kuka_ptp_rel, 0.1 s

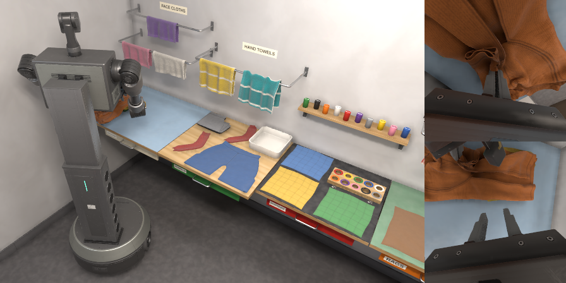R joints 23 -5 -21 94 -60 -92 7, 551 -43 936, 45 8 -89, 87 -28 41, 34. L joints 32 -5 -11 56 -29 -89 -43, 578 130 810, 0 2 -100, -99 -10 0, 4. Torso joints 879. Base. Camera -1497 -747 2112, 80 3 -60, 5 -100 3

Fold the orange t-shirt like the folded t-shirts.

L: PTP_REL {A1 0.10, A2 0.01, A3 -0.01, A4 -0.18, A5 0.03, A6 0.09, A7 -0.04}
L: GRIP(0.0)
